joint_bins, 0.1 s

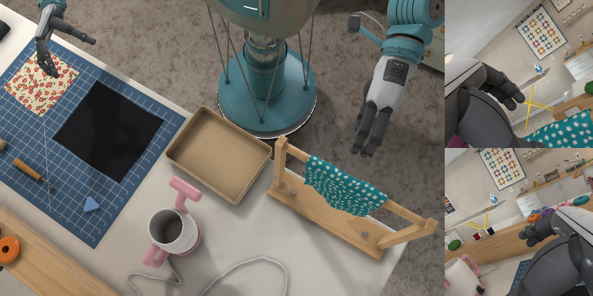R joints 30 15 15 110 65 -75 39, 539 -201 256, 18 93 -31, 98 -15 11, 96, tips 15 -12 123, 21 106 124, 4 106 125. L joints 110 102 -71 127 61 -59 50, 440 472 406, 61 5 -79, -76 -27 -60, 56, tips 15 -11 124, 21 -82 126, 4 -82 125. Torso joints 358. Camera 724 472 1088, -20 -26 -94, -54 83 -12

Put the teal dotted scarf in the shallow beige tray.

128 128 128 128 128 128 128 255 128 128 128 128 128 128 128 128 128 126 132 128 127 132 133 114 150 128 128 128 128 128 128 128 128 128 128
